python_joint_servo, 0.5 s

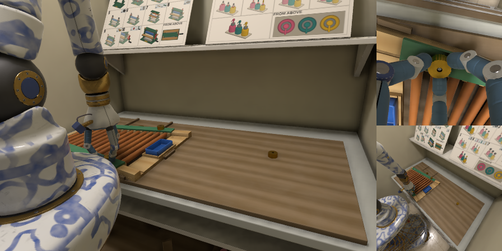R joints -12 20 10 142 -12 18 -38, 325 99 856, 0 0 -100, 34 94 0, 21, tips 0 -18 146, 17 9 146, -16 10 146. Torso joints 539. Base. Camera -131 -392 1147, 84 43 -32, 44 -90 -5
arm.servo_j([-0.203, 0.348, 0.172, 2.485, -0.204, 0.318, -0.664])
arm.gripper.move(0.021)
arm.move_thumb(0.000, -0.018, 0.146)
arm.move_index(0.017, 0.009, 0.146)
arm.move_middle(-0.016, 0.010, 0.146)
torso.move(0.539)
base.move(0.000, 0.000, 0.000)

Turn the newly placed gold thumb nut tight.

arm.servo_j([-0.469, 0.345, -0.113, 2.487, 0.108, 0.310, 0.184])
arm.gripper.move(0.006)
arm.move_thumb(0.000, -0.011, 0.143)
arm.move_index(0.008, 0.005, 0.142)
arm.move_middle(-0.010, 0.005, 0.143)
